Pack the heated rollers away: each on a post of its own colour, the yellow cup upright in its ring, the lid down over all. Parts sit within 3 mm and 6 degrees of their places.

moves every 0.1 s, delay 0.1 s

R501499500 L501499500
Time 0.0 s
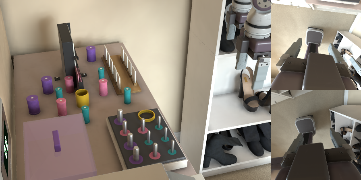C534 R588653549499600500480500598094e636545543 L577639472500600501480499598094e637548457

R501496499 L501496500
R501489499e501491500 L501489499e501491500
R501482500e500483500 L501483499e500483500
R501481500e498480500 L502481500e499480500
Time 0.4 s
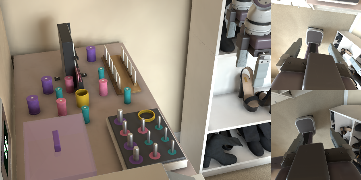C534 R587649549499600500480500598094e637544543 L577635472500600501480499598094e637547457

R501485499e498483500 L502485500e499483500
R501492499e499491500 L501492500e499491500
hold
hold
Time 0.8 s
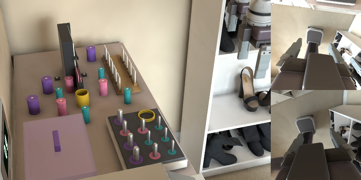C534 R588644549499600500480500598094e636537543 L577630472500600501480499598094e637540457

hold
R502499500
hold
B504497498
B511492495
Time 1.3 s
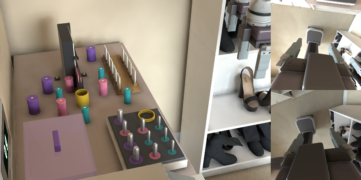C534 R588644549499600500480500598094e636537543 L577630472500600501480499598094e637540457

B519487491
B527481488
B534476485
B540471482
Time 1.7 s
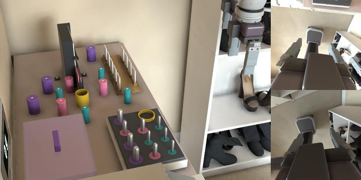C534 R581644555499600500483499599094e629537548 L569630478499600501483499598094e627540462

B545467479
B549465477
B552463476
B554461475
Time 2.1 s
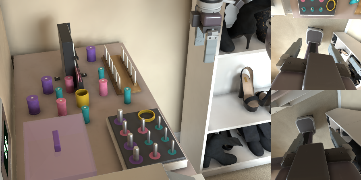C534 R563644572499600500489500599094e610537562 L545630495500600501489499599094e603540476

B554461475
L501499500 B553462475
B551463476
B547466478
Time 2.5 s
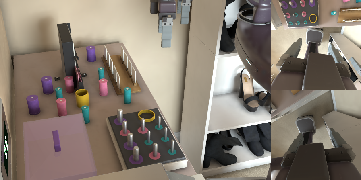C534 R542645593499600500497500600094e589537579 L518631518500600501497499600094e575540494

B543469480
B537473483
B531478486
B523484489
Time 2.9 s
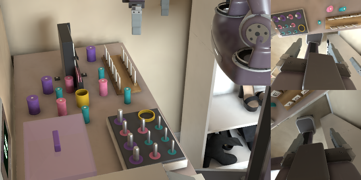C534 R526645612500600500503500600094e573537595 L499630539500600500503500600094e554540511

B516489492
hold
hold
hold
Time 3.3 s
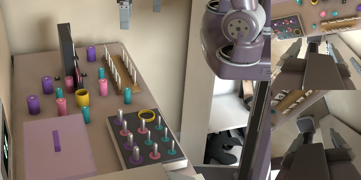C534 R521645619500600500506500600094e567537601 L491630547500600500505500600094e546539517

hold
hold
R494503501500500500472
R489506501 L500500500500500500460
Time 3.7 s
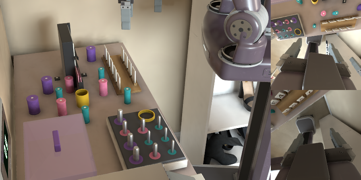C534 R522644619499600500506500600094e567537601 L492630546500600501505499600094e546540517

R479511501500500501500 L499503501500501500460
R469517501500501502500 L497509504499501501476
R460523503500502503500 L491519511499502502500
R454525504500502503500 L485528517500504502500
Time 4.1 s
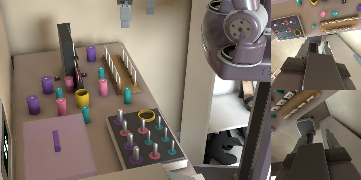C534 R512650619499600500506500600066e557541604 L491632547500600500506500600050e544541519

R453526504500502503500 L482536521501505503500
R453526503501502504500 L481540524501505503500
R454525503501503504500 L481541524501504503500
R454525503501504504500 L480541524501504504500
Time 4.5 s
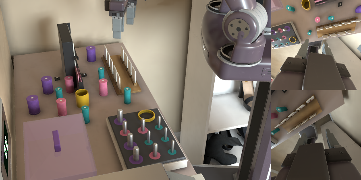C534 R491661621495600500509500600066e539552608 L483648556496600500513501599050e534550527

R453526504501504504500 L480541525501505504500
R453526504501503504500 L480542524502505504500
R454526503500504504500 L480542524502504504500
R455525503500504504500 L480540523501504504500
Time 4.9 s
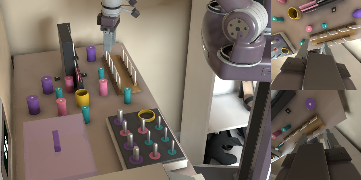C534 R471673623492600502515500599066e523567610 L474666567492600501519501598050e524566536

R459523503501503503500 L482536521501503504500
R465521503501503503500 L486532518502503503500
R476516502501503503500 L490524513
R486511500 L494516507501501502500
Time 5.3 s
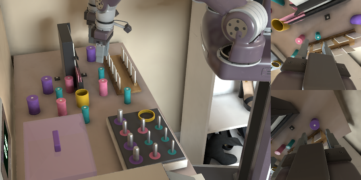C534 R452684624489599502520500598066e513585610 L466683577488599502524501597050e518583543

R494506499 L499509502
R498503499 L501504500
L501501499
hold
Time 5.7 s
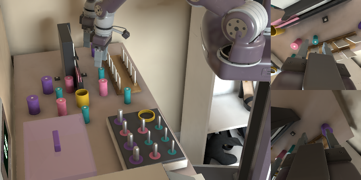C534 R448688624487599503522500598066e511590610 L464688579487599503525500597050e517589545

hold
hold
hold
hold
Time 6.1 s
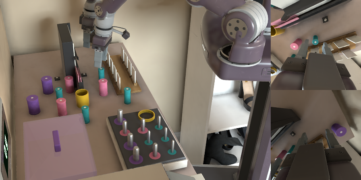C534 R448689624487599503521500598066e511590610 L464689579487599503525500597050e517589545

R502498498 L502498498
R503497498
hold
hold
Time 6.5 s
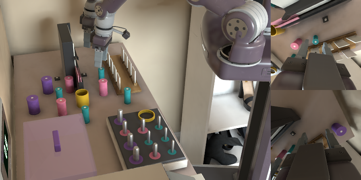C534 R449688624487599503521500598066e511590610 L464688579487599503525500597050e517588545

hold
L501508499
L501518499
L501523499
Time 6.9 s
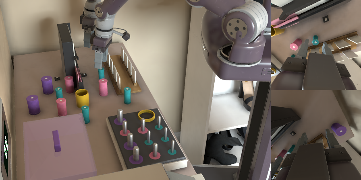C534 R449688624487599503521500598066e511590610 L464691579487599503525500597050e517589545

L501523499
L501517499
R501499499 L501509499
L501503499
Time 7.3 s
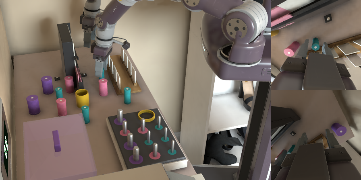C534 R449688624487599503521500598066e511590610 L464700579487599503525500597050e515597546

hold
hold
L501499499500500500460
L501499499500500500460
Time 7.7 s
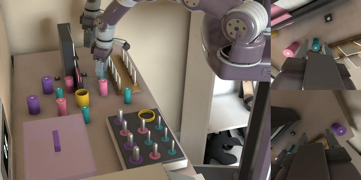C534 R449688624487599503521500598066e511590610 L464701578487599503525500597045e515598546

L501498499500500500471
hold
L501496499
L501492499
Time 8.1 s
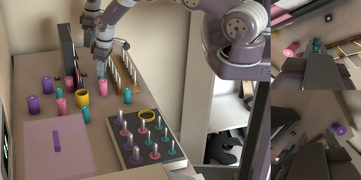C534 R449688624487599503521500598066e511590610 L464701578487599503525500597025e515598546

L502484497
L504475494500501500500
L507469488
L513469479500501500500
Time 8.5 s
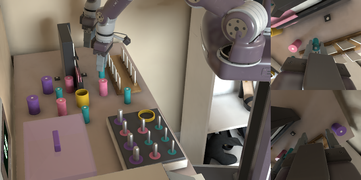C534 R449688624487599503521500598066e511590610 L465692577486599503526500597025e516591545

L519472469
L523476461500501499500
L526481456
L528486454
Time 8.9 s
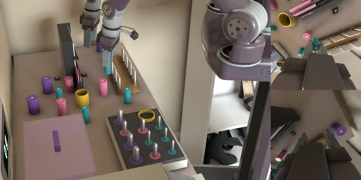C534 R449688624487599503521500598066e511590610 L473681563486599504527499596025e521574537

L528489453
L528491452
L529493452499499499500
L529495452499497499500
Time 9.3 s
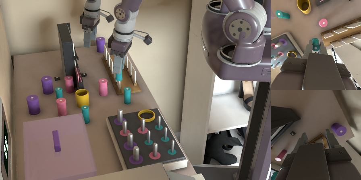C534 R449688624487599503521500598066e511590610 L485677543486599504527500596025e526561526

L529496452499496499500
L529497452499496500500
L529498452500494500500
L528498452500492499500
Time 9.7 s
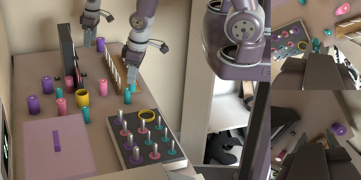C534 R449688624487599503521500598066e511590610 L498675522486599503521500598025e531554515

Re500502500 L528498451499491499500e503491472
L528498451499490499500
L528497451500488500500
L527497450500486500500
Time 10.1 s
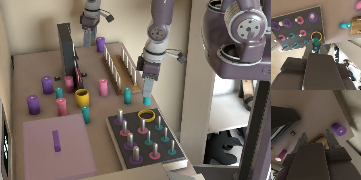C534 R449688624487599503521500598066e511590610 L510675502486599501507500600025e533550503

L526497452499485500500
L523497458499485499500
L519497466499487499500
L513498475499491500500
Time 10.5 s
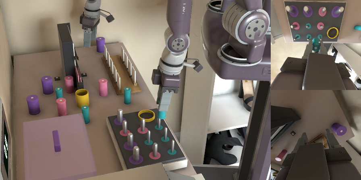C534 R449688624487599503521500598066e511590610 L521674483486599499485499599025e538548488

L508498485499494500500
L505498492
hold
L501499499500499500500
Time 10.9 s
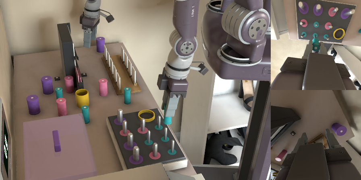C534 R449688624487599503521500598066e511590610 L524674477486599497478500598025e541548483

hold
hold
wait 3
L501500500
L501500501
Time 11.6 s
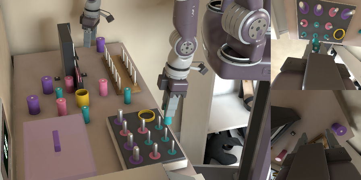C534 R449688624487599503521500598066e511590610 L524674477486599497477500597025e541547483

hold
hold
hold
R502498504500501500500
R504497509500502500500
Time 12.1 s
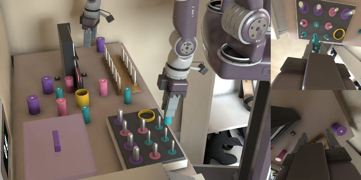C534 R449688624487599503521500598066e511590610 L524674478486599497477500597025e541548483

R508496518500504501500
R512495527500506501500 L501500500
R515496534500508500500 L500503499
R516499537500509500500 L498508498
